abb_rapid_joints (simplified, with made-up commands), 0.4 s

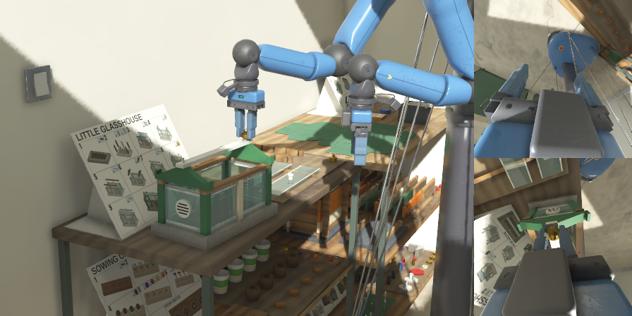R joints -36 30 74 0 -105 156, 510 95 226, -1 -1 -100, -87 50 0, 25. L joints 15 -35 142 0 -107 -15, 212 251 216, 0 0 -100, 0 -100 0, 94. Torso joints 836. Base. Camera 384 2105 734, 7 -96 -28, -100 -8 1
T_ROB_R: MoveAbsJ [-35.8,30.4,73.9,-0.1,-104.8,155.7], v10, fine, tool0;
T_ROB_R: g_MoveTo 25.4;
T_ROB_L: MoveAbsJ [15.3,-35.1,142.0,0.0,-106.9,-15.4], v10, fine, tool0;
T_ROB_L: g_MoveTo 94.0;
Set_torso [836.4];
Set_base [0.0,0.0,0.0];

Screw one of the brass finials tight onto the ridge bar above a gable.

T_ROB_R: MoveAbsJ [-35.8,30.2,74.1,-0.1,-104.8,165.2], v10, fine, tool0;
T_ROB_R: g_MoveTo 37.3;
T_ROB_L: MoveAbsJ [15.3,-35.1,142.0,0.0,-106.8,-15.4], v10, fine, tool0;
Set_base [-0.1,-0.1,0.0];
